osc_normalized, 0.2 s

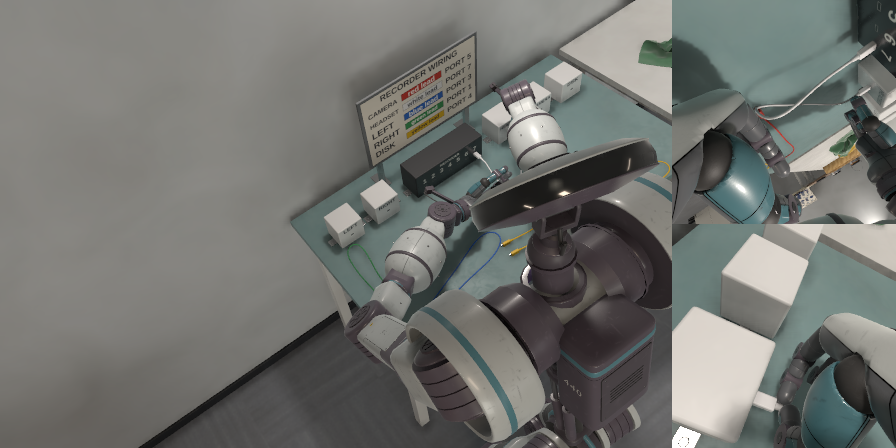R 726 -604 37, 14 25 -96, -5 -97 -26, 0, tips 21 45 134, 30 64 136, 9 56 79. L 575 -404 133, -3 -91 42, -2 42 91, 11, tips 21 -36 153, 23 -80 155, 9 -54 93. Base. Camera -304 439 1560, 59 -20 -79, -53 -82 -19

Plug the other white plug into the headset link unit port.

[-0.034, 0.001, -0.002, 0.000, -0.002, -0.005, 1.00, 0.000, 0.000, 0.000, 0.000, 0.000, 0.000, 0.000, 0.000, 0.000, 0.000, 0.000, 0.000, 0.000, 0.000, 0.000, 0.82, 0.000, 0.000, 0.000, 0.000, 0.000, 0.000, 0.000, 0.000, 0.000, 0.001, 0.000, 0.001]
